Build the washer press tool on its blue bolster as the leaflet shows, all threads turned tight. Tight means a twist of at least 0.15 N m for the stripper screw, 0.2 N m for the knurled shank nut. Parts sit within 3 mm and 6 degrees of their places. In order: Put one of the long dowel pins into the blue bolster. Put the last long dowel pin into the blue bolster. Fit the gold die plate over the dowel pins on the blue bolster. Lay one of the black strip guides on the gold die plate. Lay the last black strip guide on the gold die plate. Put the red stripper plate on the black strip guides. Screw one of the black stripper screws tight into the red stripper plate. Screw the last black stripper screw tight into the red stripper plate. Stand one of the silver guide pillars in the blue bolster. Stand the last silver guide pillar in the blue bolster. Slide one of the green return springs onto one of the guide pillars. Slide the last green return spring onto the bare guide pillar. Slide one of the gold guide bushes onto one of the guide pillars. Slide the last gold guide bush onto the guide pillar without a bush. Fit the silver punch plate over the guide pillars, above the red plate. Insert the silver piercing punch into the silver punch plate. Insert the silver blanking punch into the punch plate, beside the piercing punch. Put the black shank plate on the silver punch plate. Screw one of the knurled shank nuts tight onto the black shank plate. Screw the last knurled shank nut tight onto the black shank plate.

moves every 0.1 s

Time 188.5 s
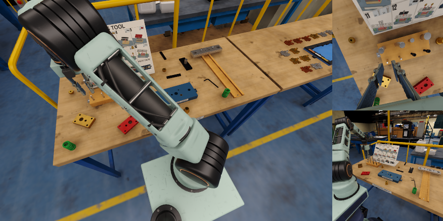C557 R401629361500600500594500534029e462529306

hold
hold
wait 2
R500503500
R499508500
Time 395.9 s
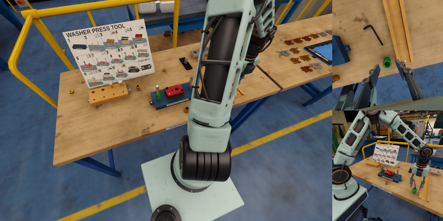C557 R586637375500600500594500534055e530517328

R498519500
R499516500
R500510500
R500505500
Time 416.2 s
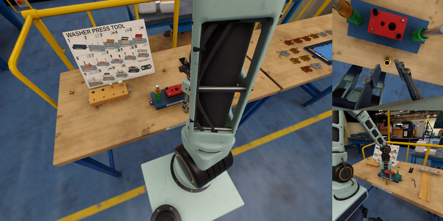C557 R528639347500600500564500577050e515500295

R500503500
R499507500
R499512500499500499500
R499516500
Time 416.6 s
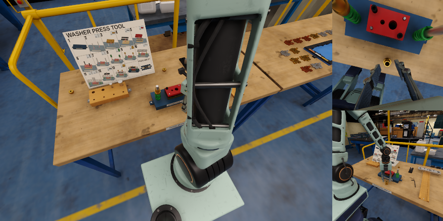C557 R528643347501600499564500577050e513501298

R499516500
R499513500
R499508500
R500504500
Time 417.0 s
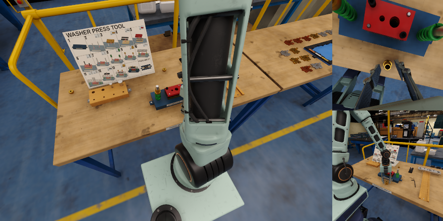C557 R528648347501600499564500577050e511503304

hold
hold
R500500500500500500464
hold
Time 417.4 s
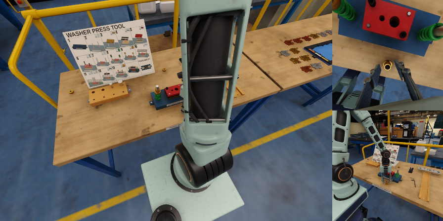C557 R528648347501600499564500577046e511503304

hold
hold
hold
hold
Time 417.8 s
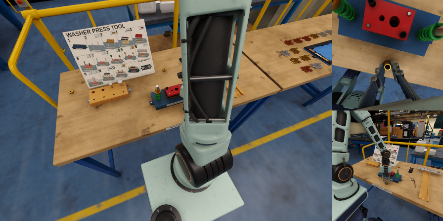C557 R528648347501600499564500577023e511503304

hold
hold
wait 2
R500494500e498498494
R500486500e500495485
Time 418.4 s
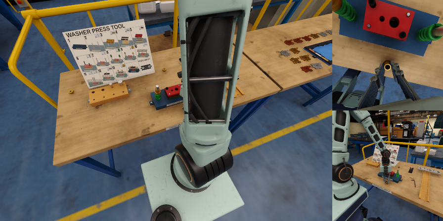C557 R528646347501600499564500577022e511503303

R500473500e506490473
R501462501e513487464
R501455503
R501452506500500500500
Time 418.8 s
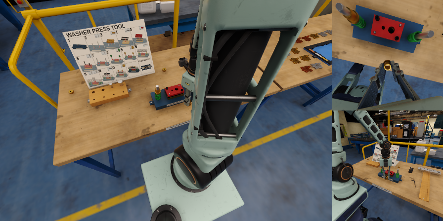C557 R528630348500600500564500577022e517498289

R502452511
R504454517
R505462528
R507472537
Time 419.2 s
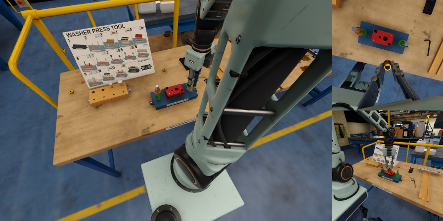C557 R530611358500600500564500577022e522497281

R508485544
R508496546
R507504541
R506508533
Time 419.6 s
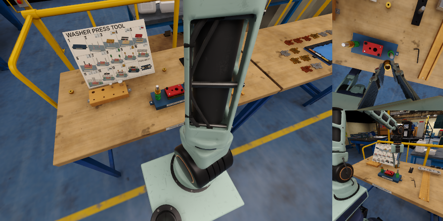C557 R533610376500600499564501577022e513501298

R504511520
R502512510
R501509503
hold
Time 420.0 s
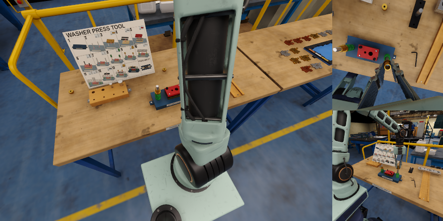C557 R534615380501600500564500577022e510504305

R500501500
hold
hold
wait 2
R499500500
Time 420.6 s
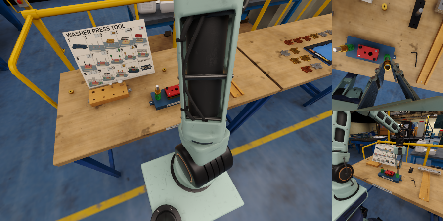C557 R534615380500600500564500577022e510504306

R499501500499500500500
R498502501
R499503501499500500500
R500503500
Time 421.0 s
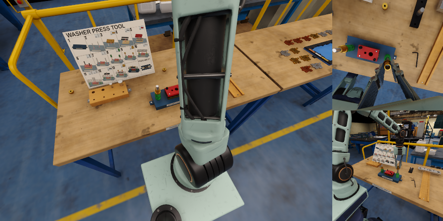C557 R533616380500600498564501577022e510505307

R500502500
R500502500
R500503500
R500504500
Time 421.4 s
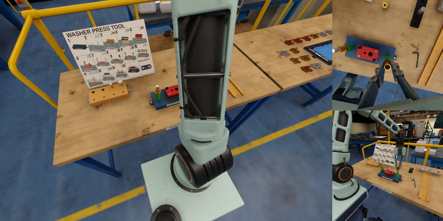C557 R533617380500600498564501577022e510505308

R500504500
R500504500
R500505500
R500506500
